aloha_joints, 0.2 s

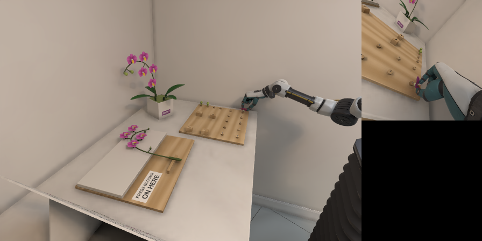R joints 26 39 79 43 -50 -12, 597 -497 841, 28 -3 -96, 96 3 28, 3, tips 15 35 125, 15 62 126, 6 44 69, -10 41 61, -22 40 55. Torso joints 305. Base. Camera 402 676 1333, 42 -78 -46, -87 -49 2
[0.447, 0.676, 1.373, 0.759, -0.871, -0.201, 0.03, 0.015, 0.035, 0.125, 0.015, 0.062, 0.126, 0.006, 0.044, 0.069, -0.010, 0.041, 0.061, -0.022, 0.040, 0.055, 0.305, 0.000, 0.000, 0.000]

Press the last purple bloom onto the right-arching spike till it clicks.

[0.450, 0.669, 1.429, 0.680, -0.921, -0.139, 0.00, 0.015, 0.039, 0.124, 0.016, 0.057, 0.125, 0.006, 0.044, 0.069, -0.010, 0.041, 0.061, -0.021, 0.040, 0.055, 0.306, 0.000, 0.000, 0.000]
